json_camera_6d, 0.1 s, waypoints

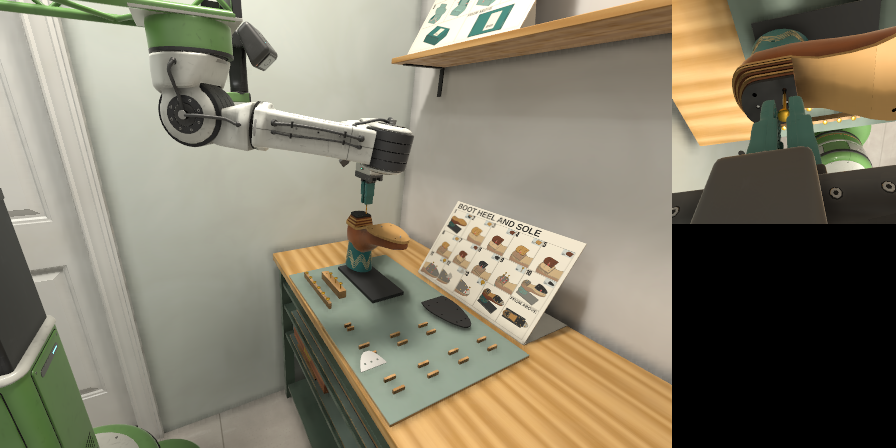R 104 -81 1032, -3 93 36, 44 34 -83, 11. Base. Camera 1365, 2 -94 -35
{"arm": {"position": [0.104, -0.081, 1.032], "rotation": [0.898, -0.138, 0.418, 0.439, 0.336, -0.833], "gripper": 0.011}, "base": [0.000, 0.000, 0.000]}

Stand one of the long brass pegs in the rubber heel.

{"arm": {"position": [0.104, -0.077, 1.033], "rotation": [0.898, -0.138, 0.418, 0.439, 0.336, -0.833], "gripper": 0.006}, "base": [0.000, 0.000, 0.000]}
